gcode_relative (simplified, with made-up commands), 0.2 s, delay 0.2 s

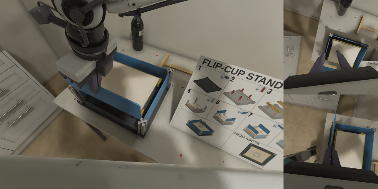R 369 159 1019, 13 27 -96, 91 -42 0, 3. L 600 200 1118, 0 0 -100, 0 -100 0, 50. Base. Head 3 56. Camera 141 4 1331, 56 3 -83, 5 -100 0

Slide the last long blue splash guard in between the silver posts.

T1 G91 G1 X0.0 Y-0.1 Z-4.6 A0.0 B0.0 C0.0 S0.0
